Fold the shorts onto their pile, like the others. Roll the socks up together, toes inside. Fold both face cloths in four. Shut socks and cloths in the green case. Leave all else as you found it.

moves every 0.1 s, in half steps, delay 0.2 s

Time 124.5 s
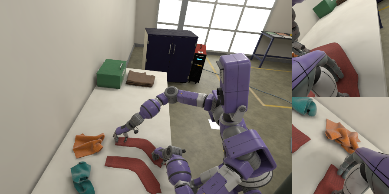C532 R479741483500600500400500501036t515521624i521572625m504572625r487572622e561662521 L546741446499600500554500416036t515479624i521428625m504428625r487427622e570694351

Lt501500500
Ri500500501
Rm500501501 Lm500498501
Li500498500
R502510502t500503500i500497500m499498500r500497500 Lt500497500i500502500m500502500r500503500
R504510501t500505500i500494500m500495500r500495500 L498508500t500495500i500505500m500505500r500506500
R509510502i500494500m500495500r500495500 L497506503
R511510502t500504500i500493500m500495500r500495500 L497508505t500496500i500505500m500505500r500506500
R511510502t500504500i500493500m500495500r500495500 L497508505t500496500i500505500m500505500r500506500
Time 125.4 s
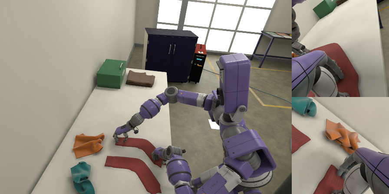C532 R479741483499600500400499501032t515523624i521569626m504570625r487570622e561662521 L546741446499600501554501416032t515477624i521430625m504430625r487430622e570694351

R508510500t500503500i500493499m500495500r500495500 L497506505t500496500i500505500m500504500r500506500
R511510502t500503500i500493499m500495500r500495500 L497508503t500496500i500505500m500504500r500506500
R511508502t500503500i500494500m500495500r500495500 L497508503t500496500i500505500m500504500r500506500
R511508502t500503500m500495500r500495500 L497508505t500495500i500505500m500504500r500506500
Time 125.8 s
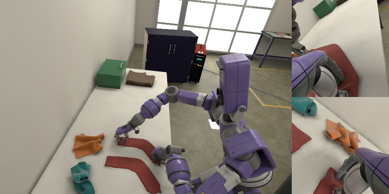C532 R480741483499600500400499501019t515528624i521561626m504563625r487563622e561662522 L545741447499600500554501416021t515472624i521437625m504437625r487438622e569695352

R509510502t500503500i500495500m500495500r500495500 L495508505t500495500i500505500m500504500r500506500
R509510502t500503501i500494500m500495500r500495500 L495506505t500495500i500505500m500504500r500506500
R511510502t500503500i500494499m500495500r500495500 L497506503t500495500i500505500m500504501r500506499
R511510502t500505500i500493498m500495500r500494500 L497508503t500495500i500505500m500504501r500506499
